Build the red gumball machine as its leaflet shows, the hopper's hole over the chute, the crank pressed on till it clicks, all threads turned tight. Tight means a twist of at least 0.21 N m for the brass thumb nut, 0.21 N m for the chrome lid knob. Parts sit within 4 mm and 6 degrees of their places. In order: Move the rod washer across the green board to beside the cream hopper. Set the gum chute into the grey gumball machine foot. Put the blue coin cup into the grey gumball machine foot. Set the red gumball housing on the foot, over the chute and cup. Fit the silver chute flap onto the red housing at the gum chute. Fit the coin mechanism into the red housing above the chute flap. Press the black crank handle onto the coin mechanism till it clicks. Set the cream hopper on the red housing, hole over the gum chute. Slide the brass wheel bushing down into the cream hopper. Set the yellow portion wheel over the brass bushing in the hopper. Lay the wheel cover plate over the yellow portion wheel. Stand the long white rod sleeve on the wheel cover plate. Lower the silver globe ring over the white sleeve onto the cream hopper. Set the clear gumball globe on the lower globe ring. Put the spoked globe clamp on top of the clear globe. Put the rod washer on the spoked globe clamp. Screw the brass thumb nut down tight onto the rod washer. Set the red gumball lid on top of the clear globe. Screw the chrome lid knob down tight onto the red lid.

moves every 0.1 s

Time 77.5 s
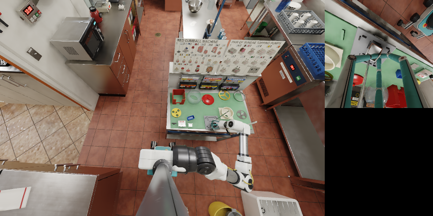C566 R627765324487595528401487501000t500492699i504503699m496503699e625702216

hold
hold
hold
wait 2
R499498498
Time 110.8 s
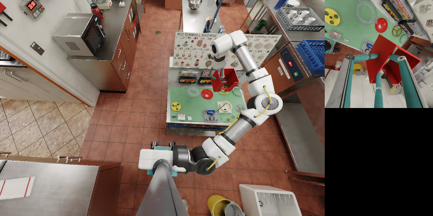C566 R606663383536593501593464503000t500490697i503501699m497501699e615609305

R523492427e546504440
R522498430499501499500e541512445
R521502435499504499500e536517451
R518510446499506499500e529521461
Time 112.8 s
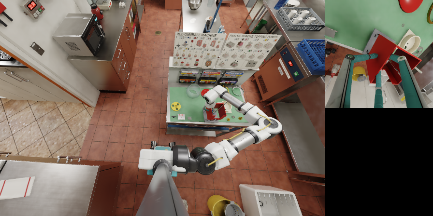C566 R617742353535593499593465499000t500490697i503501699m497501699e637641285

hold
hold
hold
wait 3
R499498500
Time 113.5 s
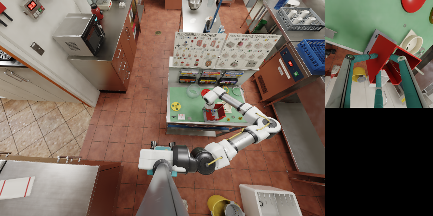C566 R616746352535594499594465499000t500490697i503501699m497501699e637642286

R499507500
R499517499
R499520499
R499516499
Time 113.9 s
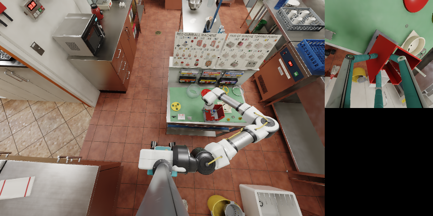C566 R617750353535594499594465499000t500490697i503501699m497501699e637643288

R498509499
R498502498
hold
hold
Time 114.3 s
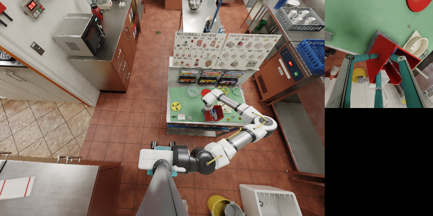C566 R617753353535594499594465499000t500490697i503501699m497501699e637644288

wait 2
R498498499
R498500499
R498502499
R499503499
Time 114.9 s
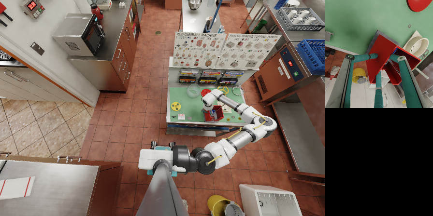C566 R617754353535594499594465499000t500490697i503501699m497501699e636645289

R499503499
R499503499
R498502499
hold
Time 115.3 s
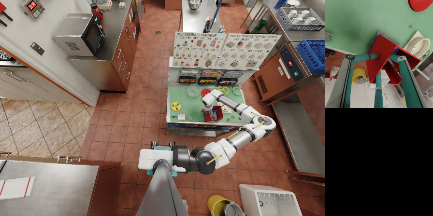C566 R617756353535594499594465499000t500490697i503501699m497501699e636645289

hold
hold
hold
R499498499500500500500t500532485i459477471m540478472
Rt500515494i480489487m520490488
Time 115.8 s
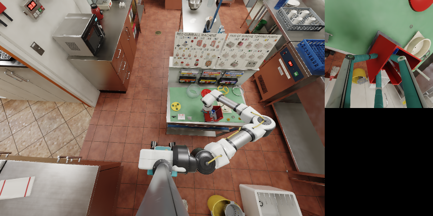C566 R617757353535594499594465499000t500490697i503501699m497501699e636646289

Rt500496501i506504499m495504499
Rt500489502i515509501m485509501
R498498499t500488503i517510502m484510502
Rt500491502i511507502m489506502
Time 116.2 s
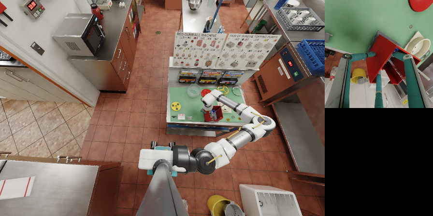C566 R617756353535594499594465499029t500478700i518510700m482510699e636646290

Rt500498500i503502500m497502500
hold
R499489498
R499471499
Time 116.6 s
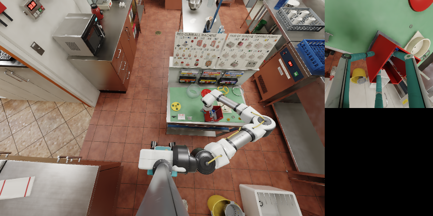C566 R617756353535594499594465499031t500478699i519511699m481511699e636645289

R500453499
R500442499
R498437499497497505500
R496433501492493512500
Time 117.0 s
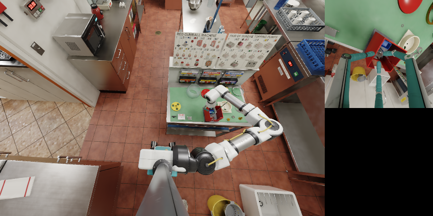C566 R617738353533594499594467500031t500478699i519511699m481511699e639642284

R483440500486484517500e502488492
R462456497483474518500e496486506
R441476492483465515500t500494500i506503500m495503500
R427490489484460512500t500488500i510506500m490506500
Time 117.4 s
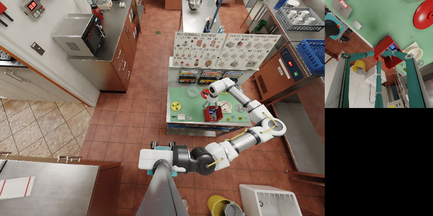C566 R604725352517598489594488532038t500474699i522513699m478513699e638637284

R423502486485458510500t500489500i510505500m490505500
R425511485486457511500m494503500
R433521485487457512500i502501500
R445532486487457514500e482511531
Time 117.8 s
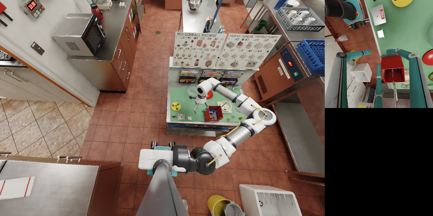C566 R581729347513597480568506573056t500466699i530517699m471517699e632637297

R461544487487458516500
R478557489487458518500
R492567491489461519500
R501572492490465519500
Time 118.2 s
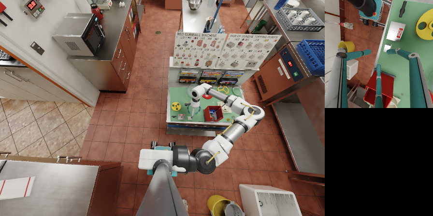C566 R574747343506595471526527593056t500466699i530517699m470517699e628644304

R505569494493472516500
R504562495495480511500e494530507
R503547497498488507500e495521505
R500527498e496513504
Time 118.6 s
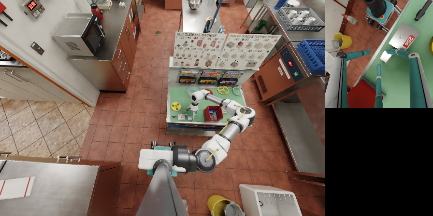C566 R574767341500594465501535594056t500466699i530517699m470517699e625655307

R499511499
hold
hold
hold
hold
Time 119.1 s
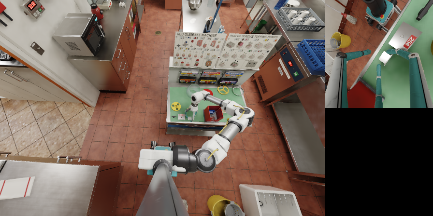C566 R574768341500594466500534594056t500466699i530517699m470517699e625657307

R500507499
R500515499500501500500
R500520499
R500519499
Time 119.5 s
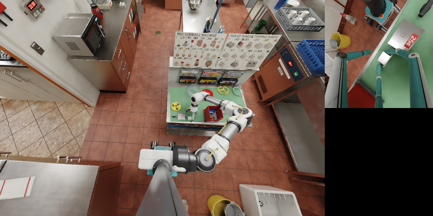C566 R575773341500594465501535594056t500466699i530517699m470517699e624659308

hold
R499506499
R499501499
Rt500502500i498499500m502499500
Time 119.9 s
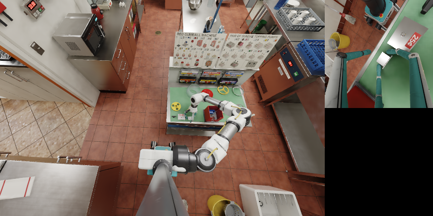C566 R575775341500594466501534594055t500466699i530517699m471517699e624660308

Rt500508500i493496500m507496500
Rt500512500i490494500m510494500
Rt500501500i498499500m502499500
Rt500502499i494497498m506497498
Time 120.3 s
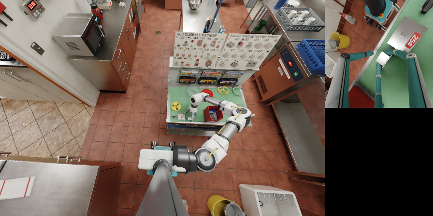C566 R575775341500594466501534594042t500475699i525513700m475513700e624660308

Rt500505498i488495496m512495496
Rt500509497i486493496m514493496
hold
hold
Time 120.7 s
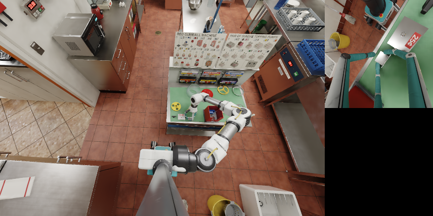C566 R575775341500594466501534594034t500481696i524509699m476509699e624660308

hold
Rt500500501i487498497
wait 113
R500486498501506500500
R502474498502512500500
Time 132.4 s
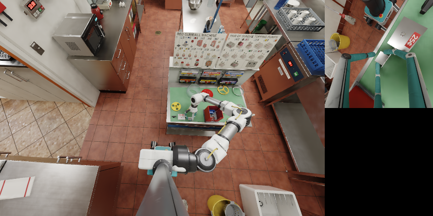C566 R575774341499594466503534594034t500481697i524509699m476509699e624660307

R505467497503524499500
R508470495504535499500
R509476494505542498500e527489460
R510480494505546498500e526489458
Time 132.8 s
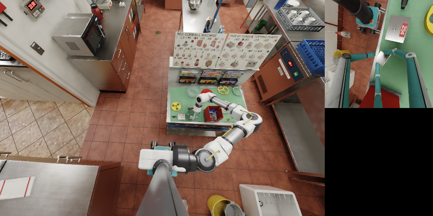C566 R577765341489596473538529588034t500481697i524509699m476509699e632656298

R509482494505546497500
R508484493504547497500
R508485494504546496500
R507485494503547496500
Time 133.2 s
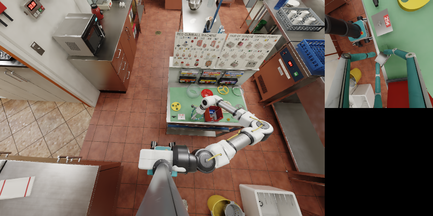C566 R579761340481597486578523558034t500481697i524509699m476509699e639653285

R507485494503546495500
R507485494502547495500
R506485494501547495500
R506485494501547494500e508494476
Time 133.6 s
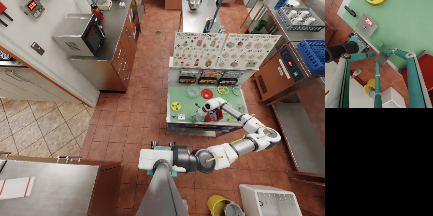C566 R582756339483598498598517511034t500481697i524509699m476509699e643652275

R506485495500546494500
R506485495499546494500
R506485495498547495500
R506485495498547495500
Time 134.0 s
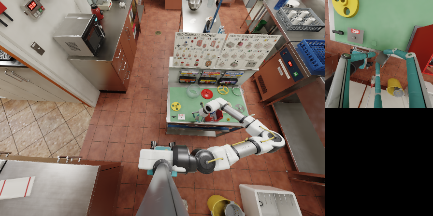C566 R585752338489599504591511460034t500481697i524509699m476509699e644651270

R506485496497547495500
R505485496496547495500
R506485497496547495500
R506485497496547496500
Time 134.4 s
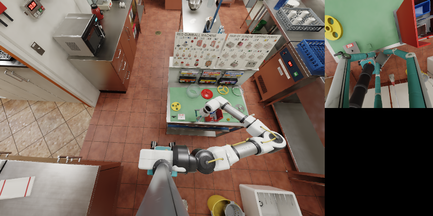C566 R588747337497600504559505419034t500481697i524509699m476509699e644650269

R506485497495547497500
R506485497495547498500
R507485497494546499500
R507485497494546499500
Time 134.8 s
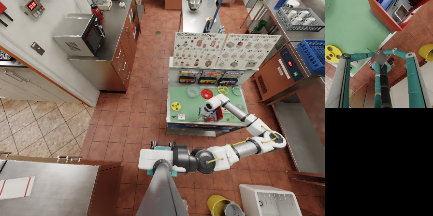C566 R591743336500600499511499401034t500481697i524509699m476509699e644650270

R508485497494546500500
R508485497494547500500
R508486497495547501500
R508486497495544501500
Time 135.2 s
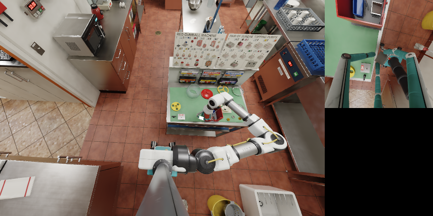C566 R593739335497600493459493409034t500481697i524509699m476509699e644649268

R505490497497532501500
R502494498498518501500
hold
hold
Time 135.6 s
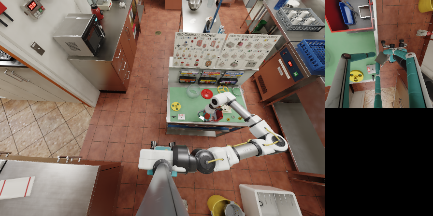C566 R594737335494599492441490420034t500481697i524509699m476509699e645650267

hold
hold
hold
hold
hold
R499498499
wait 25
Re500532493
Re497562490
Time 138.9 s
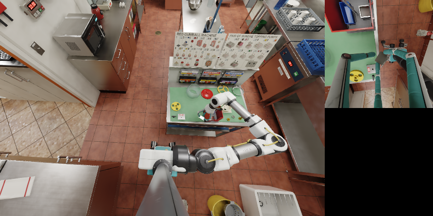C566 R594737335494599492441490420034t500481697i524509699m476509699e645650267

Re488602488
Re468644490
Re460654490
hold
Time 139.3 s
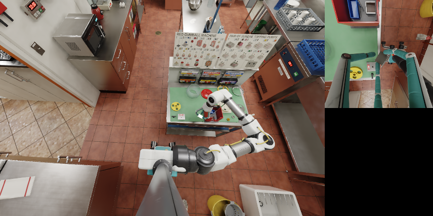C566 R589735339497600493449492415034t500481697i524509699m476509699e643663271

hold
hold
hold
hold
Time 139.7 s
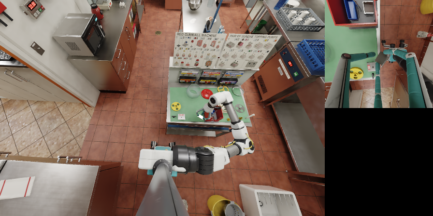C566 R592736337494600493445491417034t500481697i524509699m476509699e636690268

hold
hold
hold
hold
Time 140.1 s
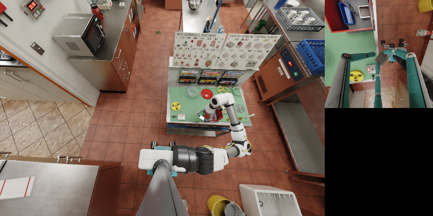C566 R594737335494599492441490420034t500481697i524509699m476509699e634694265

R504504491499485500500e514476488
R510510484498471501500e523456481
R516515477498460501500e528442474
R518517474497456502500e522448476
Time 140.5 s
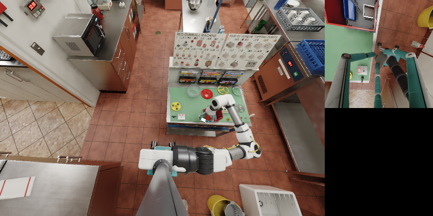C566 R598740330496599488468488406034t500481697i524509699m476509699e639684261

R518517473497455501500
R517517474497454501500
R517517474497454500500
R517517474497454499500
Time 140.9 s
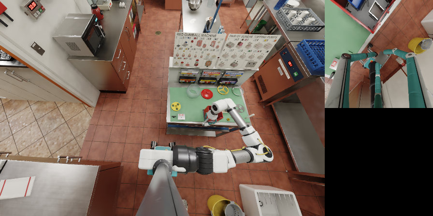C566 R604746323502599485512485402034t500481697i524509699m476509699e644673255

R517517474497454499500
R516517474498454499500
R516517474498454498500
R517516473498454497500
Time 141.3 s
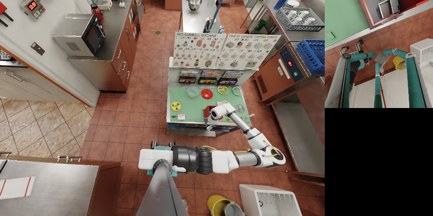C566 R611753314513598486563481425034t500481697i524509699m476509699e646661251

R517517473498454497500
R517517474499454497500
R518517474499454497500
R518517474500454497500
